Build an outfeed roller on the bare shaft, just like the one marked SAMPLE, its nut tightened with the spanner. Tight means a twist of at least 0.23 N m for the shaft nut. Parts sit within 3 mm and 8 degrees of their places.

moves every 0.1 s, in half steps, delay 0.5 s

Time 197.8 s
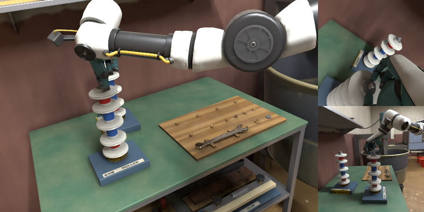C527 R454569418500600500464500593017t516524607i518566608m507545563r490543556l478542551e537530363

Rm500500505r500500503
R502494496r500500502
R502488496r500500502l500500502
R502478496r500500502
R507468499500502500500t501501500i500498500r500500503
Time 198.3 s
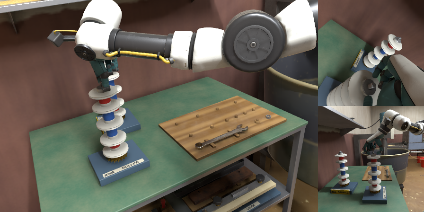C527 R454569418500600500464500593023t516520606i517574608m507543570r490540561l478540555e537530363

R517458502t501504500i500496499m500500499r500500501l501500500
R539470511500508500500t501501500i500499500m500500501r500500502l500500501
R566500520502512499500t500504499i500497499m500500499r500500499l500500499
R590530529500518497500t500499500i500499500m500500501r500500501l500500501
R603544532499520498500t500502499i500497499m500500499r500500499l501500499
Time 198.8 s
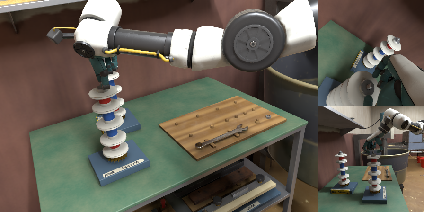C527 R454566418500600500464500593023t516520606i517573608m507543574r490540564l478539559e536530363

R607544534500522500500t500502501i500499501m500500501r500500501l501500501
R607544534500520500500t500501500i500498500
R605544535502520499500t500501501i500500501
R605544535502520499500t500501499i500498499l500500499
R605544535500522497500t500501500i500501500l500500499
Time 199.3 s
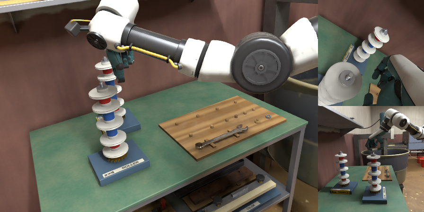C527 R470568424500600500474500597019t517523606i517570607m507543574r490540565l479539559e543545363

R605544535499522498500i500501500l499500500
R605544535499522498500i500501501l500500501
R607544534500520500500
R607544534502520499500
R606544532502520499500
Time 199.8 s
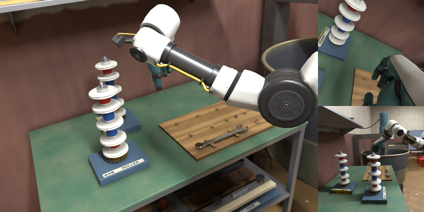C527 R495579433500600501491499600015t517526606i517568607m507543574r490540566l479539559e558563365

R607544534500522500500
R605544535500522500500
R605544535500520500500
R605544535499520498500
R607542534500520500500
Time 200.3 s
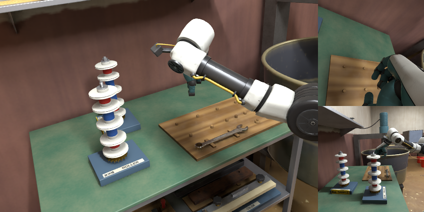C527 R521590441500600500508500600016t517526606i517569608m507543574r490540566l479539560e577575371

R607542534502522499500
R604544533502520499500
R605544535500520500500
R605544535500520500500
R605544535500522500500
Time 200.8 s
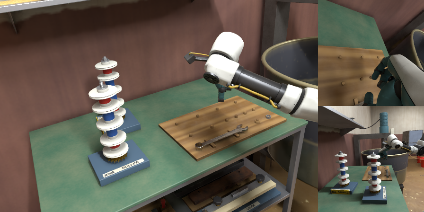C527 R546602450500600500525500597016t517526606i517569608m507543574r490540566l479539560e601580380

R601542533500520500500
R597540531500520500500
R581532526500516500500
R558522519499512498500
R533512510
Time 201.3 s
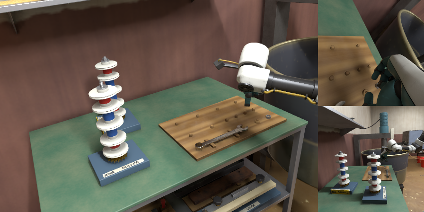C527 R571613458500600500541500591016t517526606i517569608m507543574r490540566l479539560e626576388

R512504503502502499500
hold
R499496498
hold
R500498500
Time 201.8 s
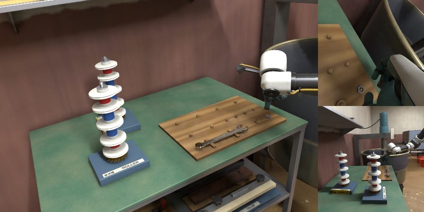C527 R589621464500600500552500586016t517526606i517569608m507543574r490540566l479539560e641568393

R499512498
R498528497
R498542497
R498548497
R499546498
R499536498500502500500
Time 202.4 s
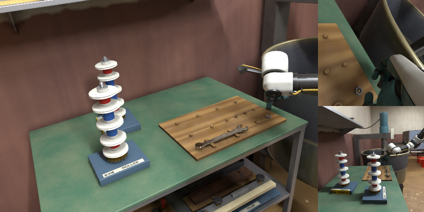C527 R590621465500600501552499585016t517526606i517569608m507543574r490540566l479539560e641568393

R499520498
hold
hold
Rt501505500i501495500
hold
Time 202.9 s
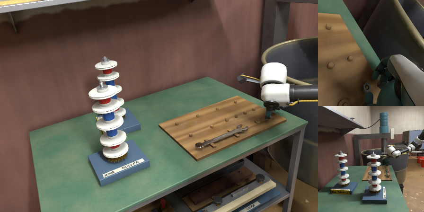C527 R589632464500600500552500585016t517526606i517569608m507543574r490540566l479539560e636573388

Ri501495500
Ri500495500
Ri500495500
R499498498t500501500
Rt500503500i500499500
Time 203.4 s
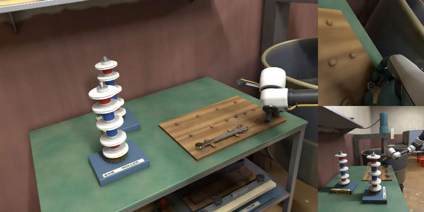C527 R589634464500600500553500585011t517529606i518565608m507543574r490540566l479539560e635574388

Rt500501499i500498499l500500499
Rt500504497i501495497m500500497r500500497l500500497
Rt501506497i502492496l501500497
Rm500500497r500500497
Rt501507498i502491497m500500497r500500497l501501497
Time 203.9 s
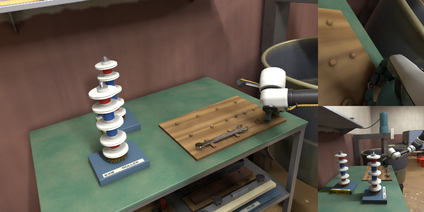C527 R589634464500600500553500585006t517531607i518561608m507543574r490540566l479539560e635574388

Rt500507497m500500497r500500497
Rm500500497r500500497
Ri500492496m500500497r500500497l500500498
hold
Rm500500497r500501497l500500498
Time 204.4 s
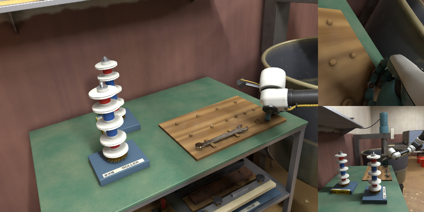C527 R589634464500600500553500585005t518532606i519560608m507544571r490540563l479539557e635574388

hold
R499490498500498500500m500500497l500501498
R496474498500496500500
R488460497500488500500m500501498r499501499
R477458493500478500500
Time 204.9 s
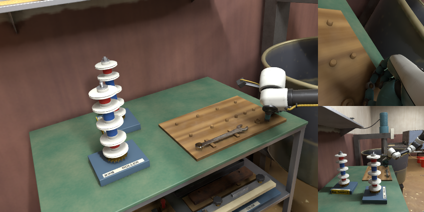C527 R589634464500600500553500585005t518532606i518560608m507544566r491540558l479540553e635574388

R466462489500470500500
R459462489500464500500r500502499l500501500
R455462492500460500500
R455462492500460500500
R457464490500460500500
